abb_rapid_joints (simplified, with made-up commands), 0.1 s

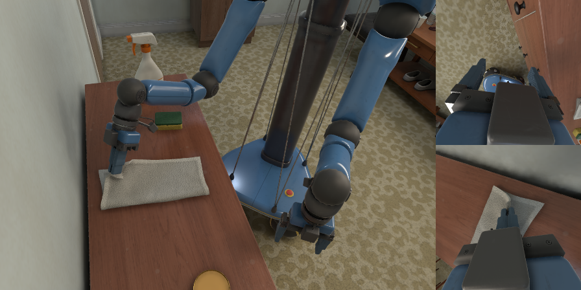R joints 13 35 85 10 -86 5, 722 -328 66, 56 4 -83, -22 -95 -20, 4. L joints -2 40 77 0 -112 13, 656 200 37, 7 0 -100, 20 -98 2, 94. Torso joints 544. Camera 1071 121 737, -63 -26 -73, -46 89 8
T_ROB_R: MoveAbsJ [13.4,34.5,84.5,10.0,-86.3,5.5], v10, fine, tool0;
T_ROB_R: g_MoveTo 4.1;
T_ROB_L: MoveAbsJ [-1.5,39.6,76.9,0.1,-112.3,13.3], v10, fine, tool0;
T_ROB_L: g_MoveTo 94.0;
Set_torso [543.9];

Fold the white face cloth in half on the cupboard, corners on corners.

T_ROB_R: MoveAbsJ [13.8,34.6,84.1,10.7,-86.2,4.7], v30, fine, tool0;
T_ROB_R: g_MoveTo 2.7;
